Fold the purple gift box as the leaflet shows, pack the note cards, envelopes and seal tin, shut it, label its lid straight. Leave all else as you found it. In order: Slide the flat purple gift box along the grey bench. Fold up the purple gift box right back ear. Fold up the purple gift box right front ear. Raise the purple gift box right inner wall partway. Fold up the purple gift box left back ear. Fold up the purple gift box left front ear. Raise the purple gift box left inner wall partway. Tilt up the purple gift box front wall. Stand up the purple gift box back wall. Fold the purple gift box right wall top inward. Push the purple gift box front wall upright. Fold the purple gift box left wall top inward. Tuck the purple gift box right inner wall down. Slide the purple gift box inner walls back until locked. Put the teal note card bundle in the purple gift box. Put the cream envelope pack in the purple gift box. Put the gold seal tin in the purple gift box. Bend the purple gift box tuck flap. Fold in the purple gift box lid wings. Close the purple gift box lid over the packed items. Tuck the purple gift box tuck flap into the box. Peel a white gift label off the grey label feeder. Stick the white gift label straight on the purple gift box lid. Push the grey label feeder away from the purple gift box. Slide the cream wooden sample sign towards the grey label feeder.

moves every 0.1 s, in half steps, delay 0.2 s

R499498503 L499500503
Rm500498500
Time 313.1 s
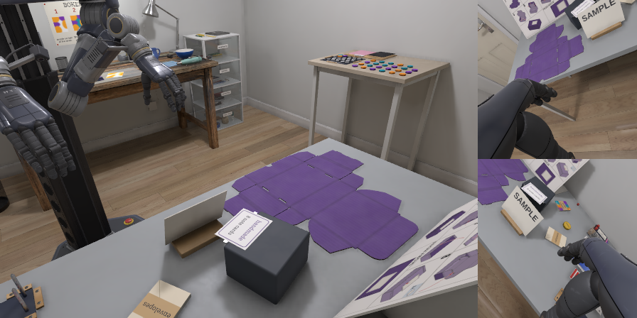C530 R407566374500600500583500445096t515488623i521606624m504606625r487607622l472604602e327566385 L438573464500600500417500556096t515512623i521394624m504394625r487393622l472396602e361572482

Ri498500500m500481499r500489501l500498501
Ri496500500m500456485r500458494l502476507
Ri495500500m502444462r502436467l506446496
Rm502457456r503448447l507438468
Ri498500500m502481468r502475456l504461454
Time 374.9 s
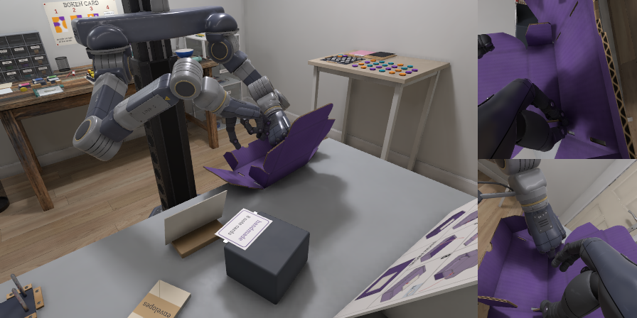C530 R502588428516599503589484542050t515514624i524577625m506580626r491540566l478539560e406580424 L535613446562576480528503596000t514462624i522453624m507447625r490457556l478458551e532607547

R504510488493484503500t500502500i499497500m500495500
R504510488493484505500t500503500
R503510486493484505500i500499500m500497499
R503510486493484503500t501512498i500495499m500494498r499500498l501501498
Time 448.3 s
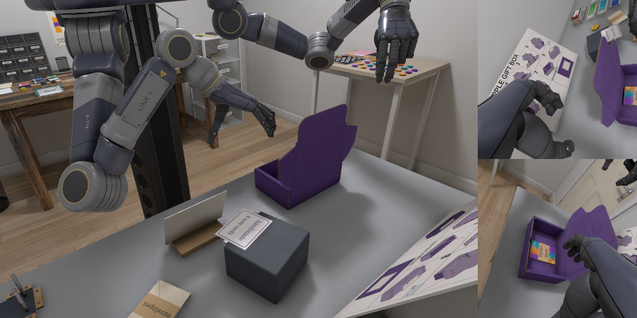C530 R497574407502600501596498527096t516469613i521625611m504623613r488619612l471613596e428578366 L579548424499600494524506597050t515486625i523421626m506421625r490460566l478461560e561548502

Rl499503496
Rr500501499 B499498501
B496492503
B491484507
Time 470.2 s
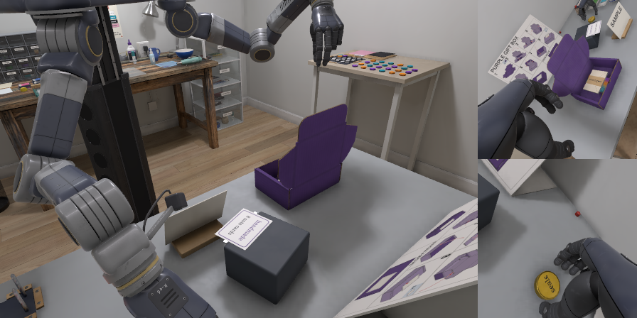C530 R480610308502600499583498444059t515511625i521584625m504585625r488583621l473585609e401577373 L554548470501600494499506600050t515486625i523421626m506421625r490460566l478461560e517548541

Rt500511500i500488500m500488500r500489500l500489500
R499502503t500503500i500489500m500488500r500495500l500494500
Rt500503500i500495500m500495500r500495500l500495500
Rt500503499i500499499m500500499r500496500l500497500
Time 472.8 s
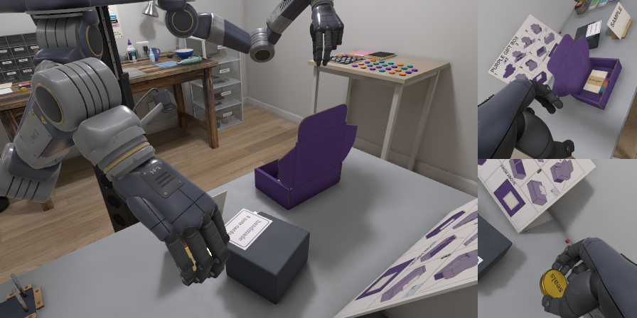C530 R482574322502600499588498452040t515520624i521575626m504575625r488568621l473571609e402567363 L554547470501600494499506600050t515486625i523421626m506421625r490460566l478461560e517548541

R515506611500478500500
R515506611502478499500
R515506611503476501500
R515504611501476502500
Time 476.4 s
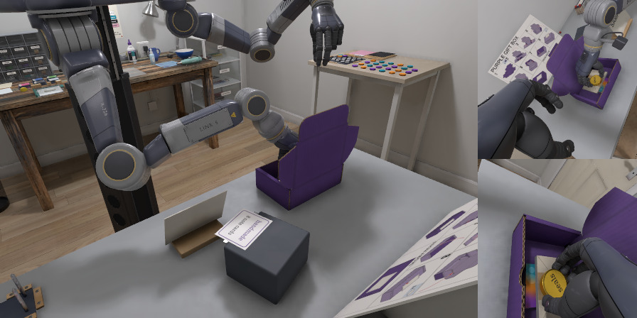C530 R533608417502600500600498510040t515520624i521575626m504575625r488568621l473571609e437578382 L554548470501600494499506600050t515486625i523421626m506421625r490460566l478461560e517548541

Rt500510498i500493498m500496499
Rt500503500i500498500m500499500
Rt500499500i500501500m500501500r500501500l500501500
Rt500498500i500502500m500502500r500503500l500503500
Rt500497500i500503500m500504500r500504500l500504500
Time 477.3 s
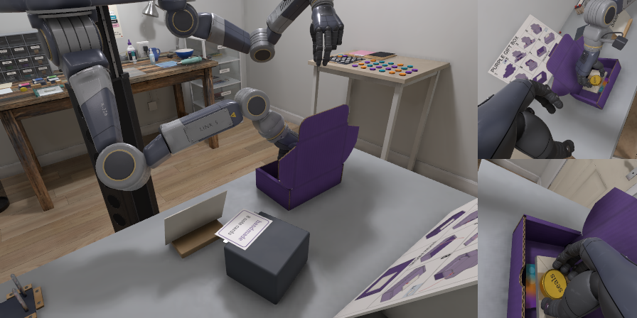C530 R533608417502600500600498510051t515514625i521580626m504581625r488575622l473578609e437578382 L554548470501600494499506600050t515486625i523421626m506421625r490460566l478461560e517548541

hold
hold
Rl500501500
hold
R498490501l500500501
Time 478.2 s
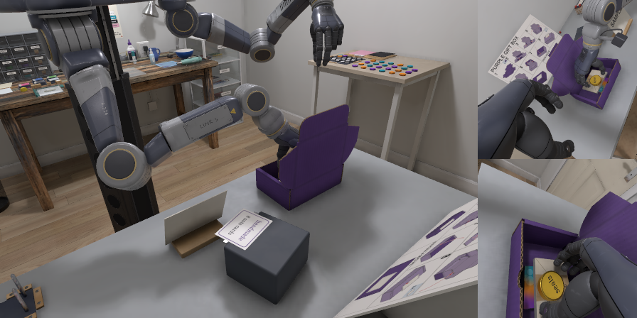C530 R532605417502600500600498510058t515510625i521584626m504583625r488584621l473588609e437577382 L554548470501600494499506600050t515486625i523421626m506421625r490460566l478461560e517548541

R466420527502504499500t501508500i500496500m501498500
R463424526501516493500t500501500i500499500
R463430521499526487500t500505499i500496499m500497499
R464432519498532486500t500498500i500499500m500498500e519492505
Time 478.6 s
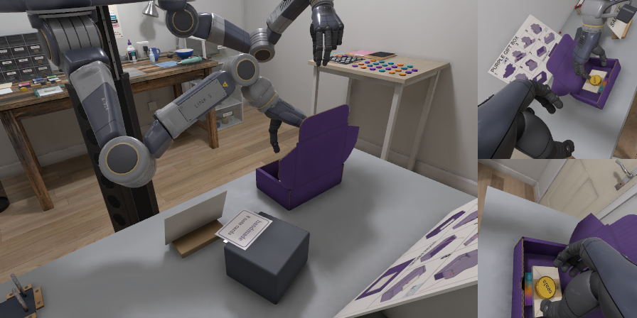C530 R527588422503600500600497507051t515515625i521580626m504581626r488580622l473582609e441573379 L554548470501600494499506600050t515486625i523421626m506421625r490460566l478461560e517548541

R467438515498532486500e526486505
R479462511501520491500
Rt500499500
R497498499
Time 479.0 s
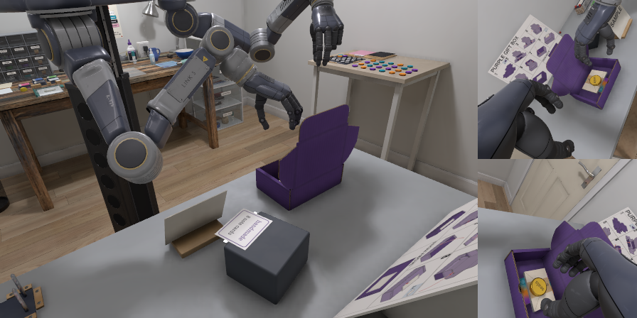C530 R520575425514599498598486485049t515515625i521579626m504579625r488580622l473582609e445572381 L554548470501600494499506600050t515486625i523421626m506421625r490460566l478461560e517548541

hold
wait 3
R497500499
hold
hold
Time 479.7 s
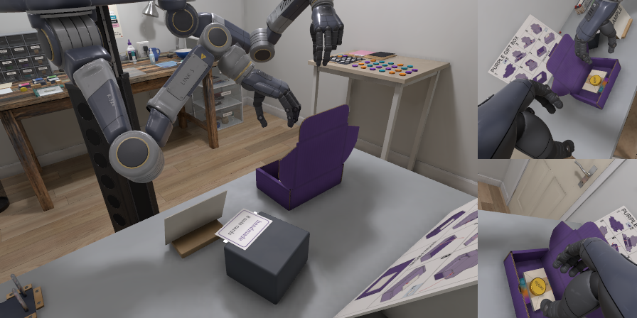C530 R520574425514599498598486483050t515514624i521579626m504579625r488580622l473582609e445572381 L554548470501600494499506600050t515486625i523421626m506421625r490460566l478461560e517548541

hold
B500502497
B500510487
B499521472
R500498504498500501500 B499532458
B500541446
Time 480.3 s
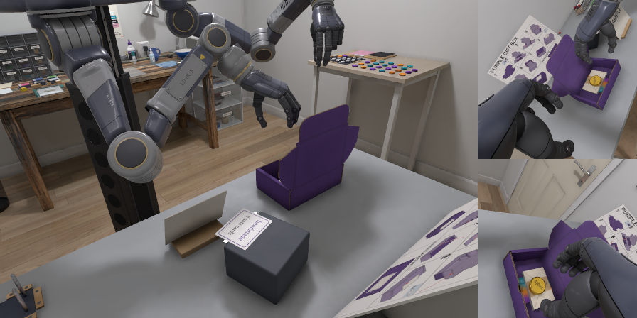C530 R519574424514599498597486481050t515514624i521579626m504579625r488580622l473582609e443572384 L554547468501600495502505600050t515486625i523421626m506421625r490460566l478461560e522548540

B501548438
B501552432
B501554429
B501553429
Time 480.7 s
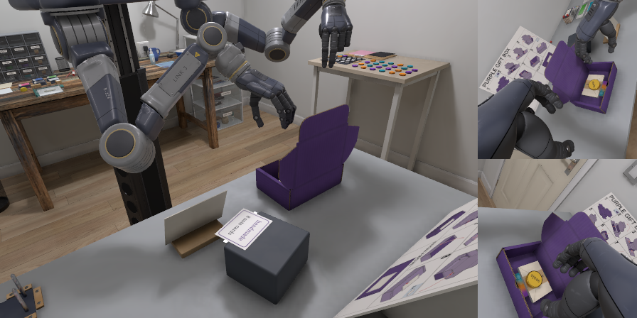C530 R517574424513599495593486465050t515514624i521579626m504579625r488580622l473582609e434572397 L559547461499600494519506598050t515486625i523421626m506421625r490460566l478461560e540548537

B501550432
B501545439
B500539449
B500530461
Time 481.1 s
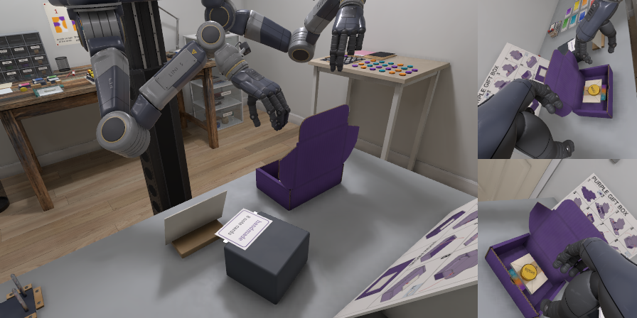C530 R514574424512599492583486446050t515514624i521579626m504579625r488580622l473582609e427572414 L563548451498600494539506592050t515486625i523421626m506421625r490460566l478461560e559548529

B500519475
B500507489
hold
hold
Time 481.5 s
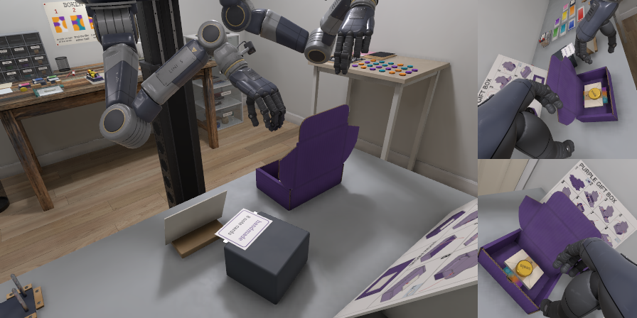C530 R513574424511599491577486438050t515514624i521579626m504579625r488580622l473582609e425572421 L565548446497600495549506587050t515486625i523421626m506421625r490460566l478461560e567548524

hold
hold
R502500504
hold
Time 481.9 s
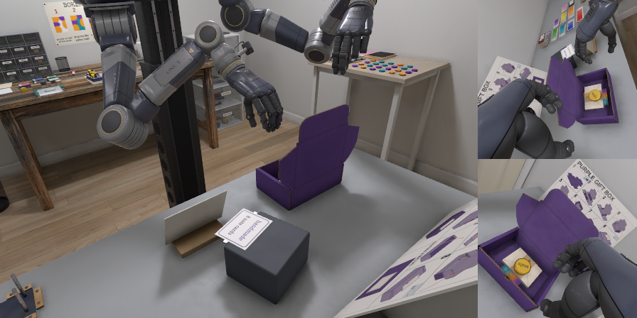C530 R512574423511599491577486438050t515514624i521579626m504579625r488580622l473582609e425572421 L563547445498600495549506587050t515486625i523421626m506421625r490460566l478461560e567548525

hold
hold
Lt500501500i500499500
Lt500506500i500493501m500496500r500500503l501500501
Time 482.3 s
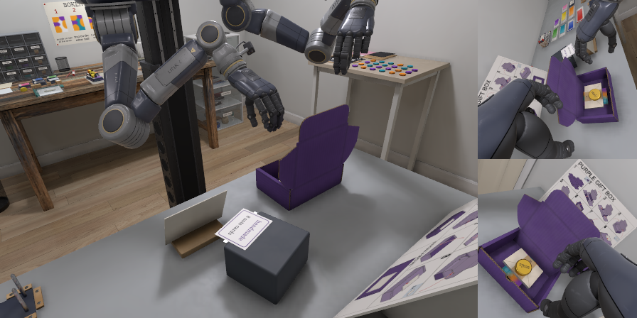C530 R512574423511599491577486438050t515514624i521579626m504579625r488580622l473582609e425572421 L564548445498600495549506587050t515486625i523421626m506421625r490460566l478461560e567548525

Lt500515501i499483501m499488501r500501520l501503511
Lt500522499i498481500m498479501r498478548l499492536
Lt500521498i498483498m498477500r496446552l494463547
Li498489498r498434533l491435531
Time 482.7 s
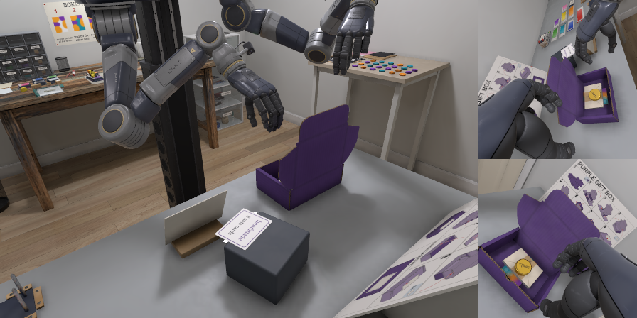C530 R512574423511599491577486438050t515514624i521579626m504579625r488580622l473582609e425572421 L564548445498600495549506587069t515495626i523409627m506413626r490462578l479464566e567548525

Lr500457509l493446510
Li500497499r501482498
Lr500492499l501489495
R506478504497498497500 L499500503500494504500t500488502i500507501m500507500r500505499l502509504
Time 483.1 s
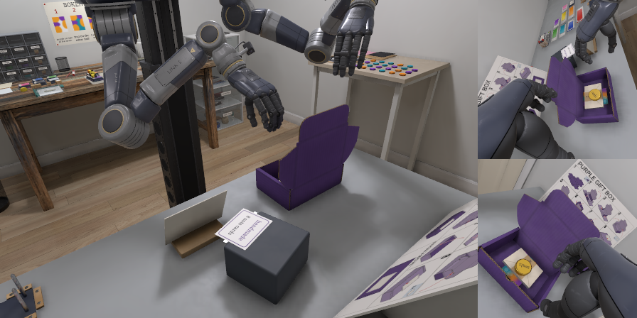C530 R512574423511599491577486438050t515514624i521579626m504579625r488580622l473582609e425572421 L564548445498600495549506587096t515512623i521396625m504394626r488400623l471403606e567548525

R525438507494496490500 L500506506500484515500t500484502i500512501m500512500r500511500l501510504
R539412506490494485500 L503510512500476522500t500485501i500510500r500511500l500511504
R546410496487492484500 L503510514501474523500t500490500i500505499m500511500r500511500l500511501
R550428484490494485500e530456479 L503510512499472524500t500491500i500506499m500511500r500511500l500509500
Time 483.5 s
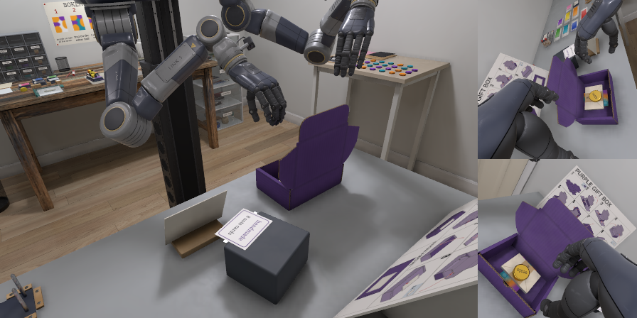C530 R515568424514598489577482439050t515514624i521579626m504579625r488580622l473582609e429569419 L564548446493600494543508590086t515503625i521403627m504400626r488403622l473408608e566550526

R547452468493496488500 L500510511499472524500t500489500i500510500m500511500r500511500
R548472453494496491500 L500510511501474523500t500490500i500510500m500512500r500511500l500500499
R552486442494496491500 L500512511501474523500i500510500m500505500r500505500l500500499
R552492438494498491500 L502512510501472523500t500498500i500504500m500506500r500504500
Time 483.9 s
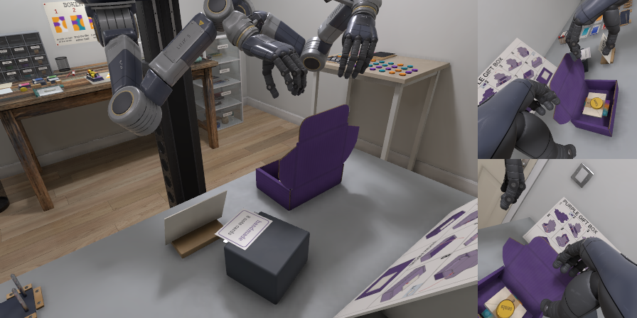C530 R527552418525595482577469445050t515514624i521579626m504579625r488580622l473582609e437558415 L564551448474596490519515597058t515488625i521415626m504416626r488418622l473421610e563558531

R548496442495498493500 L502512506499472524500t500498500i500505500
R536498455496498495500 L503512503499474524500t500497499i500502499m500503499
R515500479 L503512501501474523500t500499500
R500500496 L502512495501474523500i500501500
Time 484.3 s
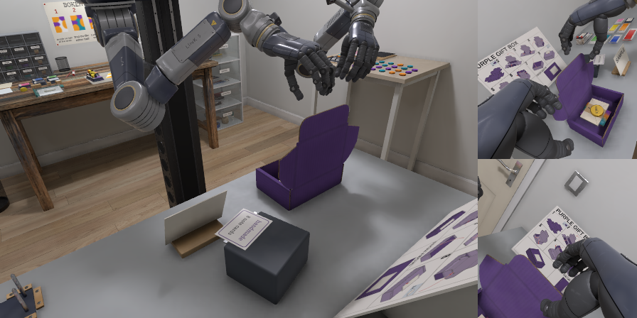C530 R539550406530593480577464448050t515514624i521579626m504579625r488580622l473582609e440556415 L565554450459590483496516599046t515483625i521422626m504423626r488423622l473421609e559565534

L504516488501474523500t500501500
L506518478499472524500e486520502
Re496496495 L510524466501472523500e488516496
L512526454501474523500
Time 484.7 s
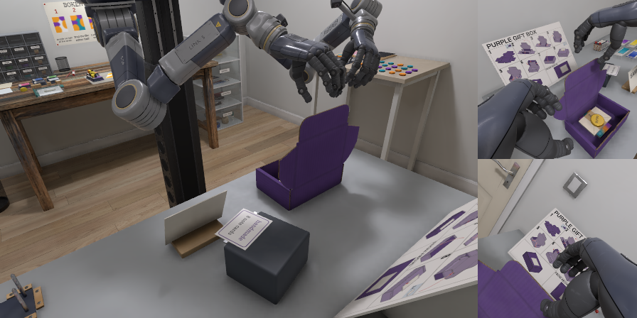C530 R540550404531593479577463448050t515514624i521579626m504579625r488580622l473582609e440556415 L566557447448581475473513596044t515483625i521424626m504423625r488423622l473421609e555570535

L511526442499474524500
L511528437498472522500
L513528436500472522500
L509520449500478517500
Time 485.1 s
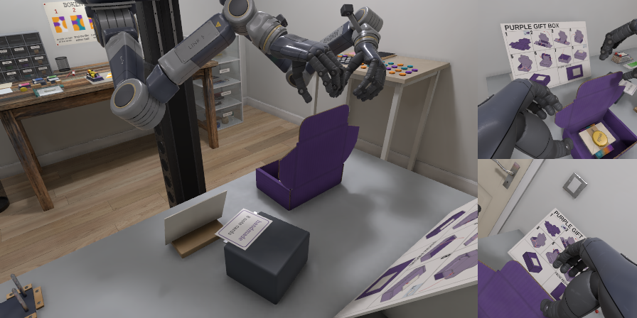C530 R540551404531593479577463448050t515514624i521579626m504579625r488580622l473582609e439556414 L568562438440572465455507589044t515483624i521424626m504423625r488423622l473421609e553572532

L503510475499488509500
L500502496499496503500
hold
hold
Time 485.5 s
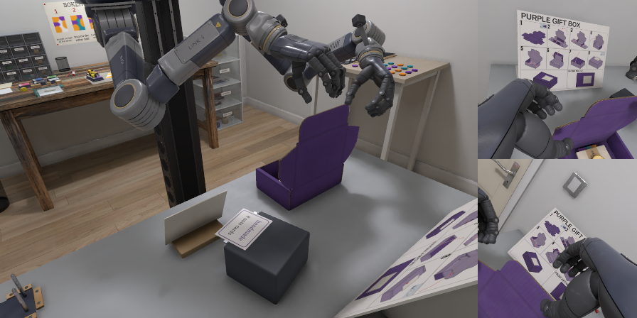C530 R540551404531593479577463448050t515514624i521579626m504579625r488580622l473582609e439556414 L570566427438564455441500581044t515483624i521424626m504423625r488423622l473421609e550574528

R503504501499500498500 L481516484502500499500t500495500i500506500m500504501r500506500l500506500
R508512503 L465534467503500501500t500491500i500510500m500508501r500510500l500510500
R508514503499500498500 L460542460503502503500t500488500i500512500m500512500r500512500l500512500
R508512503 L463540463t500494500i500506500m499506500r500506500l500505500
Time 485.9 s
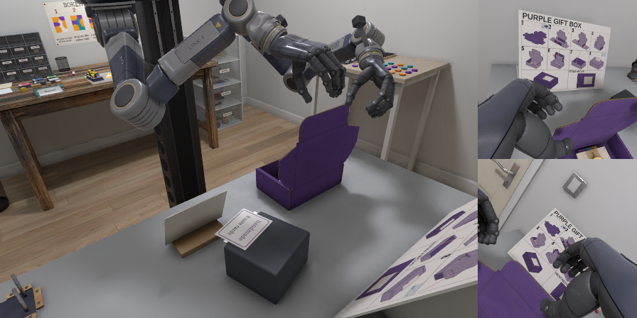C530 R541551404531593479577462448050t515514624i521579626m504579625r488580622l473582609e439556414 L569568425438564455441500581043t515482624i521425626m504424625r488424622l473422609e550574527

R509512505498500496500 L466536470t500496500i500504500m499506500r500504499l500504500e490508491
R509514505 L471530475t500498499i500503499m500501499r500506500l500506500
R509514507499500498500 L475526480t501485495i500510497m500505498r500507500l500507500
R509514505 L478520483t500496500i500506500m500506500r500505500l500504500
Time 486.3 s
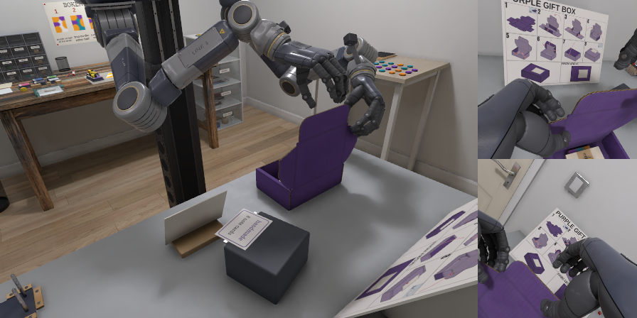C530 R543554404532592478576461448050t515514624i521579626m504579625r488580622l473582609e440558415 L562576417436564457442497582023t515472624i521436626m504434626r488435622l473432609e547577524

R505514502499500498500 L487512490i500503501m500504501r500506500l500504500
R499514503 L496504495t499503502i500501501m500503501r500506500l500504500
R495516504499502498500 Lt500499501i500505500m500505500l500504500
R495516504 Lt500496500m500505500r500505500l500504500
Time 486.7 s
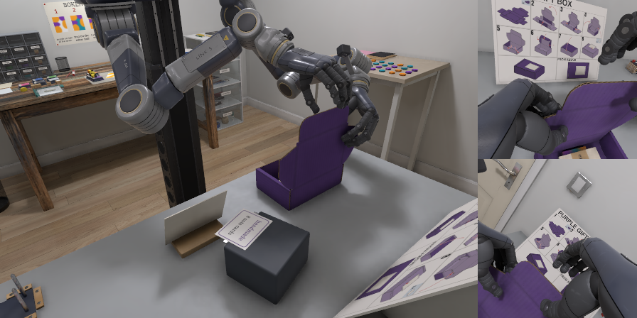C530 R546558405534591478576460449050t515514624i521579626m504579625r488580622l473582609e440560417 L558581413437564457442498581011t515466624i521442625m504440625r488443622l472440609e545578523

R495516504497500499500 L498498501t500496500i500505500m500505500l500504500
R495516504 L500498500t500495500i500504500m500506500l500504500
R496516506499500498500 Lt500498499i500502499m500501499r500502499l500505500
R495512504 L497498499t502483494i499508496m500504498r500504498
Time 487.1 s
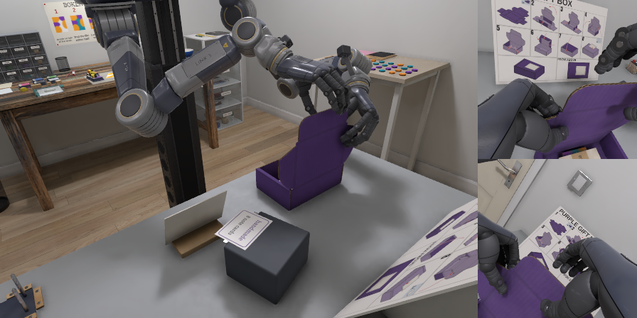C530 R545562406534591476575458449050t515514624i521579626m504579625r488580622l473582609e438563418 L558581413437564457442498581003t515464624i521447626m504445626r487448622l472445609e545578523

R495506504 Lt504470485i499515492m501506495r501505497
R494500507 Lt505464480i499519490m501508495r501506497
R490498513499500498500 Lt505466481
R485500517498500496500 Lt504466481m500508496r501505498l500501500
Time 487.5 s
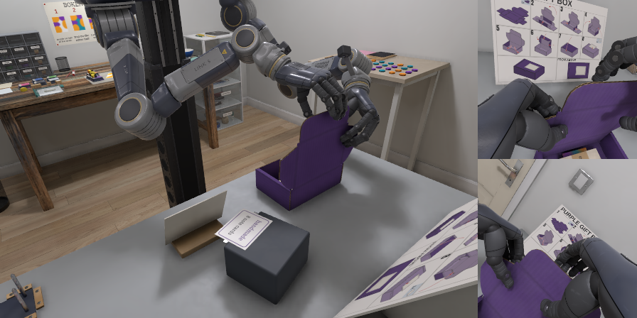C530 R544564407535591476575458448050t515514624i521579626m504579625r488580622l473582609e437565419 L558581413437564457442498581000t516461624i523449625m504448624r487449621l472449609e545578523

R483502522496500495500e484512504 Lt504467482i498520490
R480504525496500495500
R479508528496500495500 Ll501502499
R481514527495500493500
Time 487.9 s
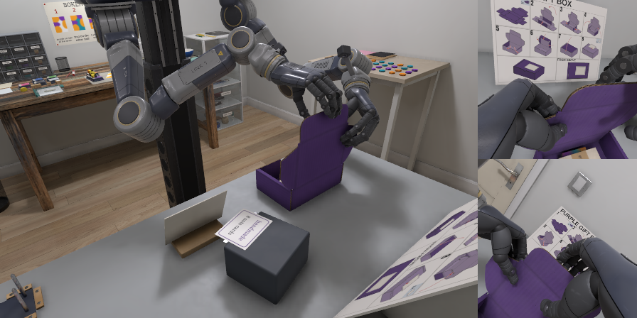C530 R542564410537589474573455449051t515514624i521581626m504579625r488580622l473582609e434568421 L558581413437564457442498582000t515461623i521449625m503448624r488449622l472449609e545578523

R482520525495498493500i500495500 Lt505465481i498517491
R484528524495498493500i500493499
R487536520495500493500i500491499
R489544515495500493500i501490499
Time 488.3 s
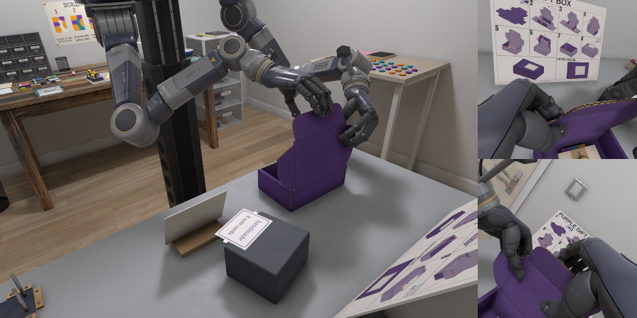C530 R538567415542586471571449451054t515514624i521585626m504580626r488580622l473582609e429575425 L557581413437564457443498582000t514462624i521451624m503449624r488448622l472449609e545578523

R493548509495500493500i501489500
R497550503495500493500i500490500
R500546500495500493500i500492500m500497500e476522525
R501540497496500495500m500496500e482516518
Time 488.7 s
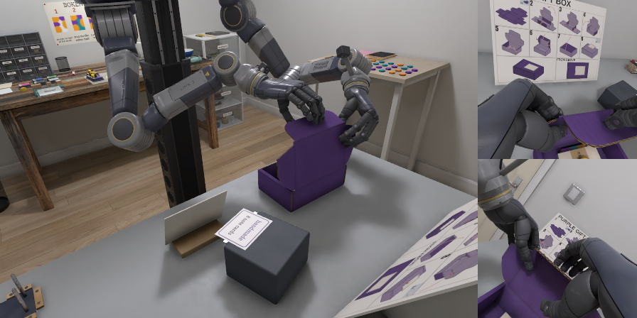C530 R537574418548581467567441454051t515514624i522580625m504581625r488580622l473582609e423582433 L558581413437564457442498582000t514462624i520451624m503448624r488448622l472449609e545578523

R501524497i500501500
R500508500503500503500i500505500m500492499
R498486501504500505500m500493499
R495468504505500507500i500504500m500494499
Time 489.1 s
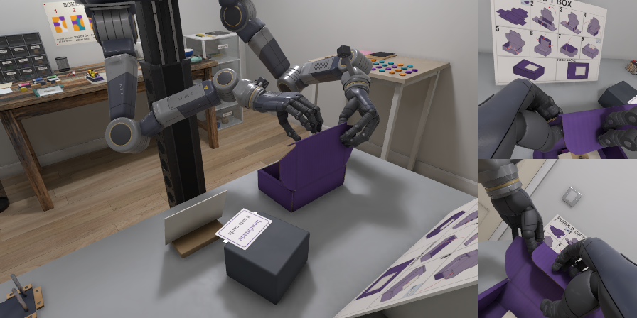C530 R537579418552578464564437456049t515514624i521574625m504582625r488580622l473582609e421584435 L558581413437564457442498582000t514461623i520450624m503448624r488448622l472450609e545578523

R497454499506500509500
R500446496508500510500m500497500
R505438491509500511500
R507438491510500513500m500502501e545442451
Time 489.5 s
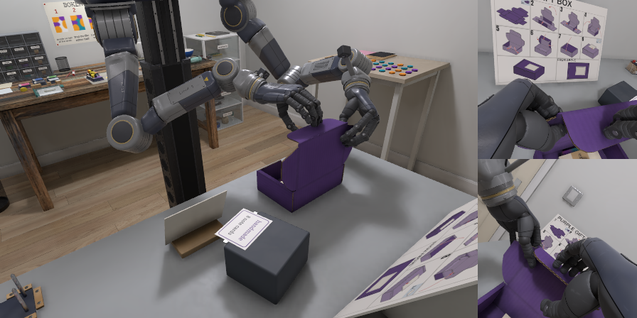C530 R537573418548581467567441454049t515514624i521579625m504577625r488580622l473582609e424581431 L558581413437564457442498581000t515461623i520449625m503449624r488449622l472450609e545578523

R504460494m500503501
Rm500503501
R498498501500500500500m500502500
hold
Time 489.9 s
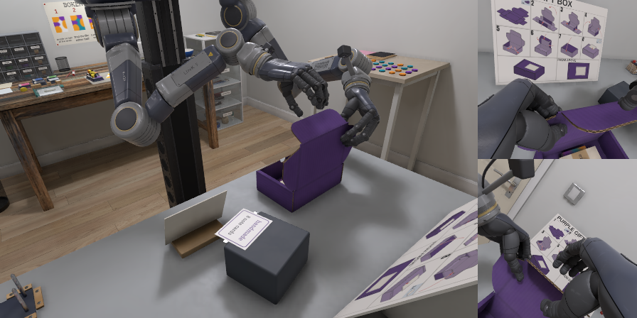C530 R538562416542586472571450451049t515514624i521579625m504577625r488580622l473582609e433571422 L558581413437564457442498581000t515461623i520449625m503449624r488449621l472451608e545578523

hold
hold
hold
L498500501
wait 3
R473490487514508498500t500505500i500492500m500495500r500492500l500493500 Lt502482493i500510496m501504498r500502499
R448480474527516498500i500490500r500490500l500490500 Lt500501500i500501500m500501500r500501500
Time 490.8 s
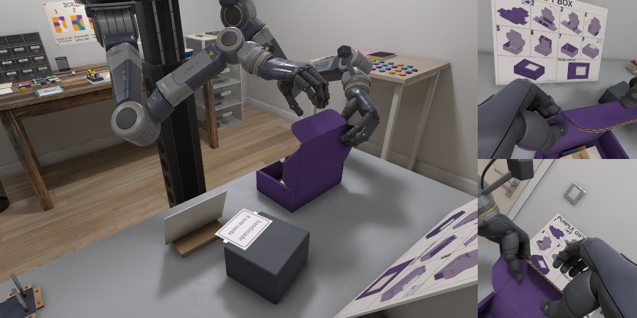C530 R538562416541587472571450451050t515514624i521579625m504579625r488580622l473582609e433571422 L558581413437564457442498581000t515461623i520449625m503449624r488449621l472451608e545578523

R438476469533520495500t500505500i500496500m500495500r500495500 L497498499t500501500i500498500m500498500r500498500l500498500
R440476468533520495500t500504500i500496500m500495500r500496500l500497500 Lt500502500i500497500m499497500r500497500l500497500
R442478468533520497500t500504500m500495500l500499500e485494491 Lt500502500i500496500m500496500r500495500l499495500
R443480467532520498500t500504500i500496500m500495500r500495500l500496500e485492489 Lt500506500i500492500m500492500r500490500l501493500
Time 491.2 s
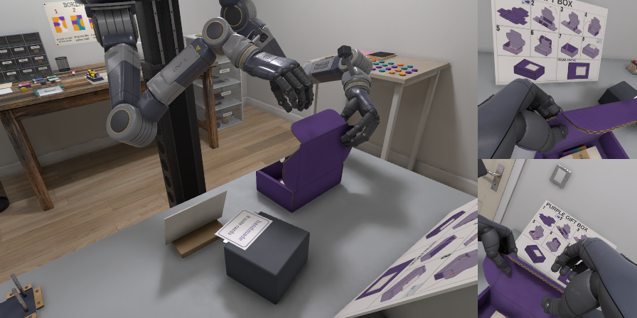C530 R528558411541590485563460434039t515519625i521572625m504574625r488572622l473572610e430572422 L558581413437564457442498581001t515463624i521447625m503447624r488448622l473450608e545578523

R448488467533518495500t500505500i500496500m500495500r500495500e483498494 Lm501493501l499490501
R456498460532514494500t500505500i500496500m500495500 Lt500503500i500494500r500493500
R466516449532504489500t500505500m500497500 Lm501497501l500493501
R474530441533494485500t500504499 Ll501496500
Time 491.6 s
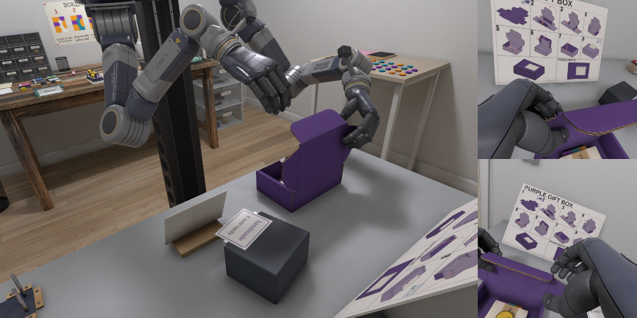C530 R516555404543590501552476418029t515524625i521567625m504568625r488567622l473569610e426571421 L558581412437564457442498581014t515468624i521440625m504440625r488439622l472441609e545578523

R481540437531490481500t499502500 Ll501497500
R484544435530492479500 L499498503
R487546436531492481500 L506498509
R489544440529492482500t500503500i500497500m500497500r500497500l500496500 L514498514
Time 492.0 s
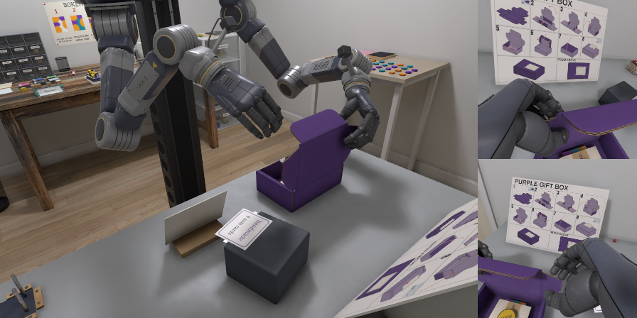C530 R512562392553581525553491416022t515528624i521565625m504566625r488566622l473569610e419576425 L558581412437564457442498581016t515468624i521438625m504438625r488437622l473436609e545578523

R494542453526494483500t501504499i499499500m500499500 L519500516
R504540472518496486500t500503500i500498500m500497500 L519498516
R516536496510496494500t500503499i500499500m500499500 L520498518
R525532514t500507498i500497499m500498499 L520498518
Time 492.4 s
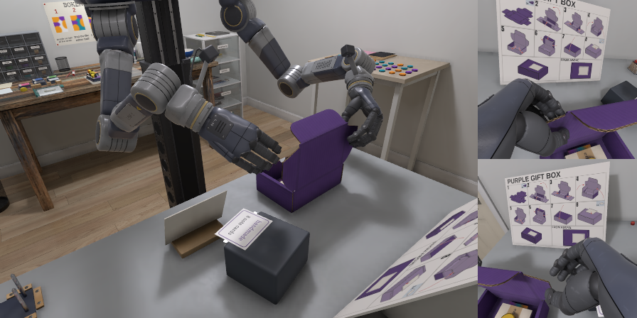C530 R511572380561565545558502418017t515531624i521564625m504564625r488563622l473565610e417579427 L562581415437564457442498581016t515468624i521438625m504438625r488437622l473435609e545578524

R529530523500500500500t500501500i499500500m500499500 L520498518
R527528524t500504499i500498499m500498499r500495500l499495500 L519498516t500497500i500503500m500504500r500504500l500504500
R521522520t500500502i500498501m500496501 L513498512t500496500i500504500m500505500r500505500l500505500
R512514513t500501501m500496500r500495500l500494500 L507500506i500504500r500505500l500505500
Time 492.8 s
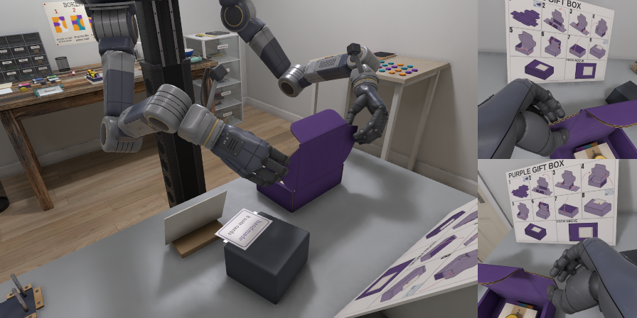C530 R516579383561564547559503419012t515535623i521562625m504562625r488563622l473565610e419580429 L566581418437564457442498581016t515468624i521438625m504438625r488437622l473435609e546578525

R505504507t500501501i500498501m500496500r500495500l500494500 L502500504t500497500i500504500m500505500r500505500l500505500
Rt500504500i500495500m500495500r500495500l500494500 Lt500497500i500504500m500505500r500505500l500505500
Rt500505500i500494500m500495500r500495500l500495500 Lt500497500i500504500m500505500r500505500l500505500
Rt500505500i500494500m500495500r500496500 L498498501t500496500i500505500m500505500r500505500l500504500
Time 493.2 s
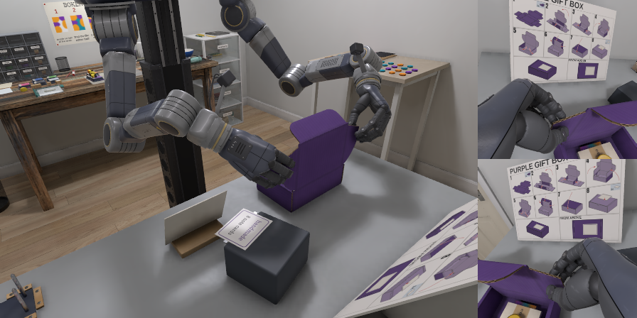C530 R519581385561564546558503419008t515536624i521560626m504558625r488556622l472557610e420582431 L567581419437564457442498581007t515465624i521443625m504444625r488443622l472442609e546577525

Rt500505500i500494500m500497500r500497500 Lt500496500i500505500l500503500
R499500503500502500500t500504498i500498499m500499499r500497500l500498500 L498498501500498500500t500498499i500500499m500501499r500504500l500504500
R497500503497508499500t501509496i500497497m500498498 L497500503499492498500t500493497i500502498m500501498
R496500506497514499500t501514494i499495497m500497498 L493500505499486498500t501488495i500503498m500502498r500502499
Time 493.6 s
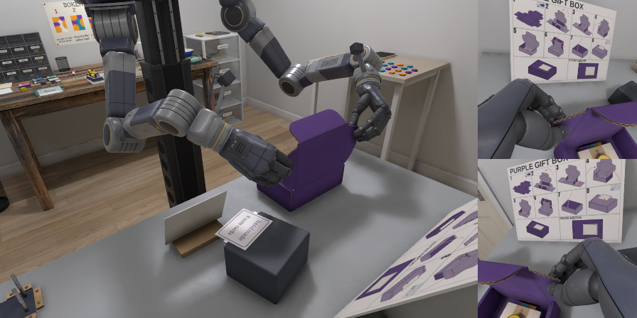C530 R519581385562564546558503418000t515539625i521554626m504554626r488551622l472553610e420582431 L568581419437564456441498581001t515463625i521448626m504448626r487449622l472447609e546577525

R495500509497522497500t501513495r500498499 L492498507497478497500t501487495i500504498r500503499
R493500509496530495500t500509497 L493498509494472496500t501489496
R494500511494532496500t501510496r500497499 L491500510494468496500i499505498m500503498r501503499
R495500513493532494500t501511496m500496498 L489500511492468497500r501504498e456530520
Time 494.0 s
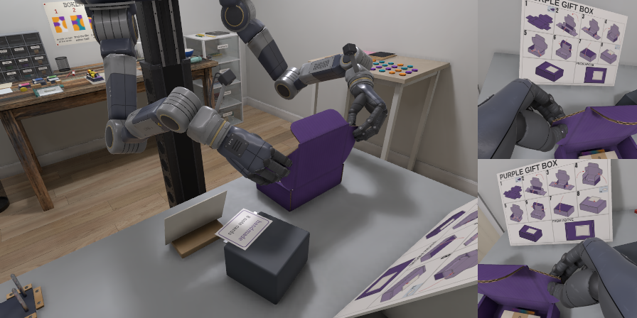C530 R518581386569564533544499410000t515541624i520554625m504555625r487551622l472552610e418586438 L567581420446564446430501571000t516461623i521447624m504447625r487449622l472449609e541583529

R493500514493532492500 L489500509490468497500m500503499e451530518
R493500516494532491500 L487500510490466496500e443530513
R496500517494534491500 L484500509490466496500
R496500517494534490500 L483500507488468496500
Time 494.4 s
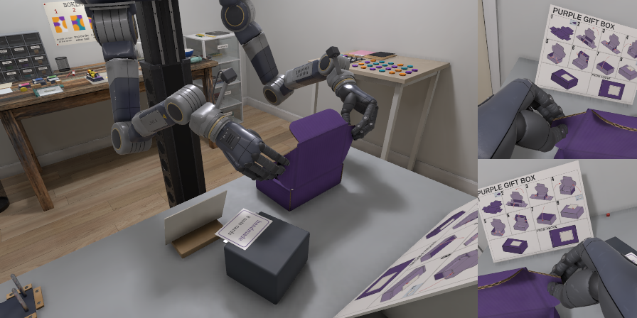C530 R518581387577562515524493403000t515541624i520554625m503555625r487550622l472552610e418590446 L566581421461562432416507554000t515462624i520448624m504447625r487449622l472449609e533588532

R498502520493532488500 L481502508486468497500
R501502523492532486500 L478502509486468497500
R502504527491532484500 L473502509484468498500
R504504531491532484500 L470504506482466499500
